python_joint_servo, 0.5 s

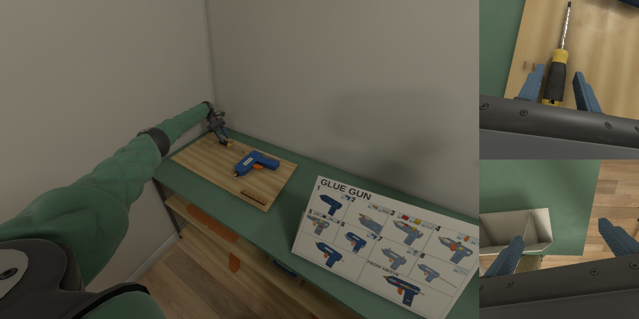R joints 101 81 -89 110 -84 100 -150, 645 -561 1167, 0 0 -100, 0 -100 0, 110. L joints 70 32 -66 32 107 -94 -109, 986 436 857, -17 -59 -79, -96 27 1, 43. Torso joints 712. Base. Head 20 40. Camera 144 27 1480, 71 26 -65, 34 -94 0
right.servo_j([1.771, 1.413, -1.557, 1.924, -1.471, 1.751, -2.621])
right.gripper.move(0.110)
left.servo_j([1.218, 0.565, -1.159, 0.558, 1.860, -1.649, -1.908])
left.gripper.move(0.043)
torso.move(0.712)
base.move(0.000, 0.000, 0.000)
head.move(0.347, 0.699)

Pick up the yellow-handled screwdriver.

right.servo_j([1.771, 1.413, -1.557, 1.926, -1.471, 1.751, -2.620])
left.servo_j([1.202, 0.528, -1.151, 0.482, 1.843, -1.638, -1.961])
